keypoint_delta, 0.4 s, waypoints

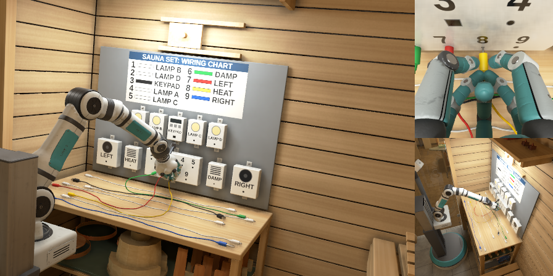R -107 521 1832, 25 74 62, 32 54 -78, 18, tips 0 -24 147, 24 -8 147, 5 4 145, 13 -17 93, -5 -3 145. Base. Camera 609, 2 17 98, 99 -11 0

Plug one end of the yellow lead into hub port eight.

R500498503502501498500496505t500499501i500500500m492492493r500500500l510505492 B500500500
